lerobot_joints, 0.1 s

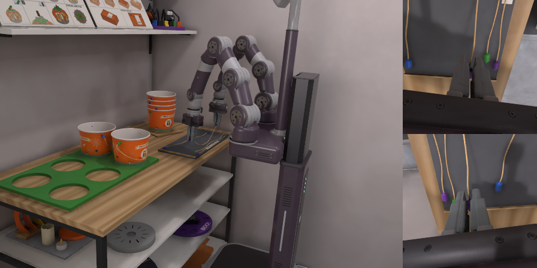R joints 13 14 18 125 -1 22 72, 349 -258 77, 2 -1 -100, 99 11 2, 10. L joints -23 24 6 126 -2 22 106, 358 65 76, 4 0 -100, -99 15 -3, 10. Torso joints 681. Base. Camera -365 1659 628, 37 -88 -29, -91 -40 6
{"right_j1.pos": 13.0, "right_j2.pos": 14.0, "right_j3.pos": 17.7, "right_j4.pos": 124.8, "right_j5.pos": -1.4, "right_j6.pos": 22.0, "right_j7.pos": 72.1, "right_grip.pos": 10, "left_j1.pos": -23.0, "left_j2.pos": 23.6, "left_j3.pos": 5.5, "left_j4.pos": 126.4, "left_j5.pos": -2.1, "left_j6.pos": 22.5, "left_j7.pos": 106.2, "left_grip.pos": 10, "t1.pos": 681.2, "forward.pos": 0.0, "left.pos": 0.0, "turn_left.pos": 0.0}

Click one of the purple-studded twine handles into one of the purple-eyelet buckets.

{"right_j1.pos": 12.1, "right_j2.pos": 10.6, "right_j3.pos": 15.4, "right_j4.pos": 124.5, "right_j5.pos": -0.4, "right_j6.pos": 24.5, "right_j7.pos": 53.9, "right_grip.pos": 0, "left_j1.pos": -24.1, "left_j2.pos": 21.4, "left_j3.pos": 3.3, "left_j4.pos": 124.2, "left_j5.pos": -3.3, "left_j6.pos": 25.9, "left_j7.pos": 88.5, "left_grip.pos": 0, "t1.pos": 681.1, "forward.pos": 0.1, "left.pos": -0.1, "turn_left.pos": 0.0}
